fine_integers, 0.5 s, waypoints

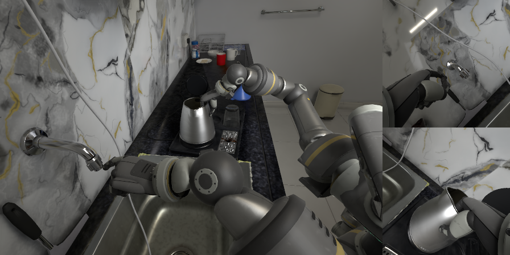R 497 -566 158, 3 -4 -100, 78 -62 5, 0, tips 12 31 104, 15 43 104, 3 42 104, -12 42 103, -24 56 92. L 837 -192 286, 44 -36 -82, -64 52 -57, 0, tips 28 -65 79, 24 -92 102, 4 -34 54, -8 -32 49, -18 -31 46. Camera 790 103 588, -26 -79 -56, -93 35 -7
49703,-56627,15844,27841,13446,226,0,1172,3143,10382,1472,4321,10390,269,4191,10449,-1176,4185,10252,-2403,5551,9152,83701,-19187,28566,-11914,25051,-7803,0,2793,-6505,7883,2433,-9190,10224,434,-3367,5399,-820,-3175,4924,-1836,-3147,4570

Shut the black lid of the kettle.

49555,-56532,15647,27659,13347,255,18,1076,6237,8783,1648,2930,9712,326,3719,10257,-939,3585,9975,-2303,5451,9152,83631,-19088,28627,-11914,25042,-7817,0,2792,-6499,7880,2441,-9195,10220,431,-3368,5390,-819,-3111,4925,-1780,-3105,4575
